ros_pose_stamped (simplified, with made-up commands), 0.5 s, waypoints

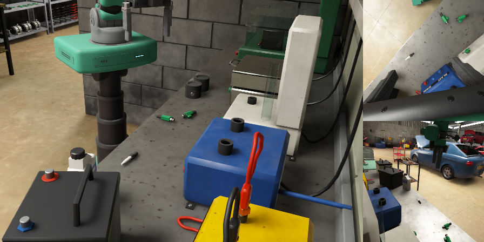R 607 -178 1118, 0 0 -100, 0 100 0, 110. Camera 1449 -707 1342, -71 55 -44, 60 80 4
pose: {position: {x: 0.6073, y: -0.1776, z: 1.1184}, orientation: {x: 0.000, y: -1.000, z: 0.000, w: 0.000}}
gripper: {position: 0.1100}

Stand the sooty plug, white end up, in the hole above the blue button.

pose: {position: {x: 0.6150, y: -0.1894, z: 1.1012}, orientation: {x: -0.040, y: -0.999, z: -0.006, w: 0.001}}
gripper: {position: 0.0684}
